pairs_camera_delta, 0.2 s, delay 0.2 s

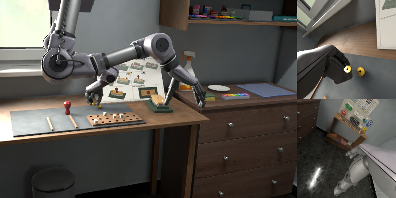R 120 12 1162, -6 96 29, 99 1 16, 96, tips 15 -12 123, 26 105 124, 5 106 125, -16 106 122, -40 102 103. L -293 20 1833, -5 96 29, 95 14 -28, 20, tips 15 -28 124, 22 -63 126, 5 -63 125, -11 -40 61, -27 -37 55. Base. Camera 1413, 6 -96 -29

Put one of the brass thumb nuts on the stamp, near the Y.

R: position x=+1 y=+0 z=+0 thumb thumb_x=+0 thumb_y=+0 thumb_z=+0 | L: position x=+98 y=-35 z=+42 rotation rx=-0.4 ry=+6.5 rz=+1.8 grip=-15 thumb thumb_x=+1 thumb_y=-10 thumb_z=-2 index index_x=-1 index_y=+7 index_z=-2 middle middle_x=+0 middle_y=+3 middle_z=-1 ring ring_x=+0 ring_y=-1 ring_z=-3 little little_x=+0 little_y=-1 little_z=-3
